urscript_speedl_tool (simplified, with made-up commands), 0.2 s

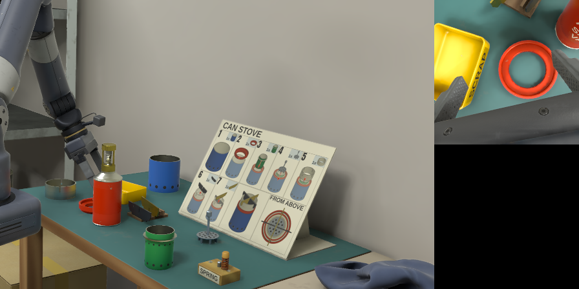R -286 475 1740, 50 87 -3, -4 -1 -100, 110. Camera 558, 1 21 98, 100 -6 0

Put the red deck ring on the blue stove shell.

speedl(in_tool([-0.025, 0.045, 0.041, -0.05, 0.00, 0.07]), a=5)
rq_move(0)
